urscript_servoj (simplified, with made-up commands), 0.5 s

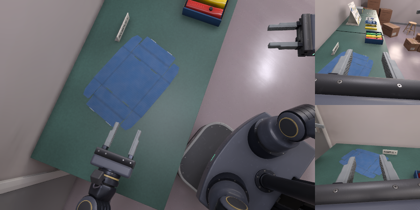R joints 30 -27 -17 124 62 73 71, 326 -290 351, 80 58 -18, 59 -81 0, 46. L joints 20 13 -1 97 63 80 65, 480 196 318, 33 -93 -17, -94 -34 1, 57. Torso joints 444. Base. Camera 375 175 972, 13 -14 -98, -77 -64 -1
right: servoj([0.5166, -0.4766, -0.3003, 2.1658, 1.0838, 1.2801, 1.2341])
right: rq_move(149)
left: servoj([0.3535, 0.2279, -0.0172, 1.6958, 1.1053, 1.3890, 1.1424])
left: rq_move(122)
set_torso([0.444])
set_base([0.000, 0.000, 0.0000])

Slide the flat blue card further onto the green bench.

right: servoj([0.4069, -0.2307, -0.0688, 2.2036, 1.2404, 0.9056, 1.0987])
right: rq_move(255)
left: servoj([0.2763, 0.3532, -0.0132, 1.6515, 1.0776, 1.1577, 1.1639])
left: rq_move(255)
set_base([0.000, 0.000, -0.0005])
